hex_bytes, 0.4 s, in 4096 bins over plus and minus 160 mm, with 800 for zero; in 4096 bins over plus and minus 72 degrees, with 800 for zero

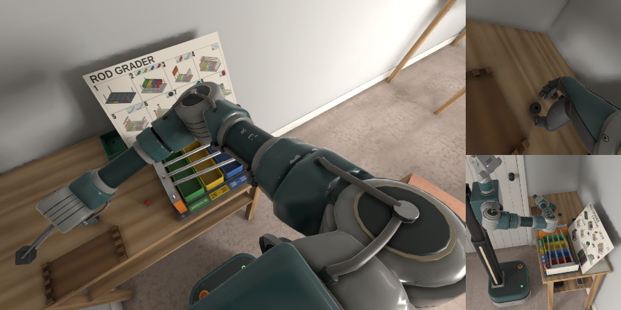R -413 584 153, 0 100 0, -89 0 46, 42, tips 15 18 125, 24 75 126, 6 75 125, -10 40 66, -21 39 59. Base. Head -32 59. Camera 628, 0 85 52, 100 0 0

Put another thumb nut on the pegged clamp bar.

8027FF9407F580780090F800800800800800800800800800800800800800800800800800800800800
